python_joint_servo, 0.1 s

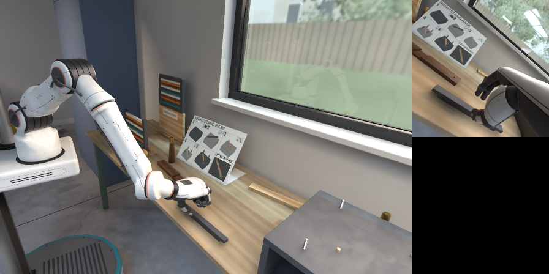R joints 61 53 89 66 60 -149, 554 -465 847, 32 4 -95, 94 14 32, 37, tips 21 37 177, 34 95 178, 9 95 178, -14 57 94, -30 55 84. Torso joints 581. Base. Camera 153 -1095 1461, 52 76 -38, 84 -55 5
arm.servo_j([1.057, 0.926, 1.553, 1.154, 1.040, -2.603])
arm.gripper.move(0.037)
arm.move_thumb(0.021, 0.037, 0.177)
arm.move_index(0.034, 0.095, 0.178)
arm.move_middle(0.009, 0.095, 0.178)
arm.move_ring(-0.014, 0.057, 0.094)
arm.move_little(-0.030, 0.055, 0.084)
torso.move(0.581)
base.move(0.000, 0.000, 0.000)

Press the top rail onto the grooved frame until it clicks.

arm.servo_j([1.054, 0.932, 1.546, 1.152, 1.034, -2.595])
arm.move_thumb(0.021, 0.038, 0.177)
arm.move_ring(-0.014, 0.057, 0.093)
arm.move_little(-0.030, 0.056, 0.083)
